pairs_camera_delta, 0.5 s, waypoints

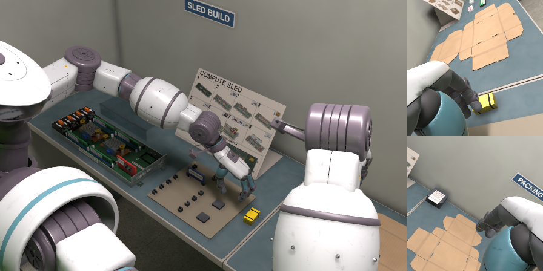R 252 112 856, -2 80 60, 67 -44 60, 119, tips 21 -14 152, 30 130 154, 6 130 155. L 98 191 1490, -2 80 60, -92 -25 29, 44, tips 21 -26 153, 33 -90 154, 9 -90 154. Base. Camera 1133, 2 -80 -60

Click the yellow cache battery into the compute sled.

R: position x=+0 y=+0 z=+0 rotation rx=+0.1 ry=-0.1 rz=+0.1 thumb thumb_x=+0 thumb_y=+0 thumb_z=+0 index index_x=+0 index_y=+0 index_z=+0 | L: position x=+70 y=+45 z=-9 rotation rx=-0.1 ry=+11.0 rz=+8.0 grip=+1 thumb thumb_x=+0 thumb_y=-1 thumb_z=+0 index index_x=+0 index_y=+0 index_z=+0 middle middle_x=+0 middle_y=+0 middle_z=+0 | base forward=+0 left=+0 turn_left=+0.0
